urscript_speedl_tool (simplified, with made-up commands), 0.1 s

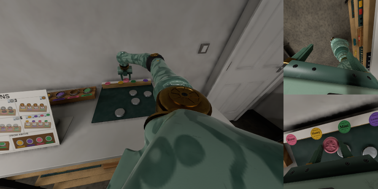R -136 412 725, -4 96 28, 99 0 15, 52. L -393 207 -271, 0 100 0, 34 0 94, 110. Base. Head -70 39. Camera 537, 0 63 78, 100 0 0

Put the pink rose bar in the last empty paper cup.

right: speedl(in_tool([-0.094, -0.258, -0.008, 0.00, 0.00, 0.00]), a=5)
right: rq_move(142)
left: speedl(in_tool([0.000, 0.000, 0.000, 0.00, 0.00, 0.00]), a=5)
left: rq_move(0)
set_base([0.000, 0.000, 0.00])
set_head([0.00, 0.00])
